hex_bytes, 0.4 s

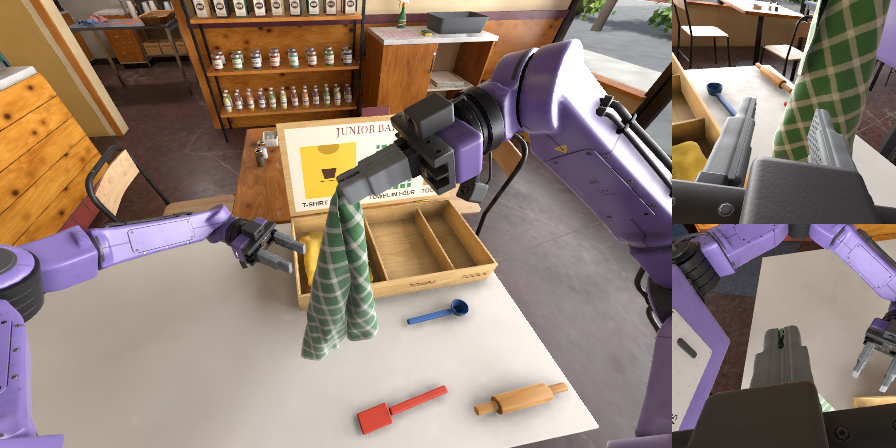R 18 178 230, -89 39 -25, -27 1 96, 3. L -91 443 334, 90 4 -43, -43 0 -90, 44. Base. Head 0 46. Camera 654, 0 72 70, 100 0 0

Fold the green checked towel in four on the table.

7F780A7F5A2686A750F23800800800800800800897800800800800800
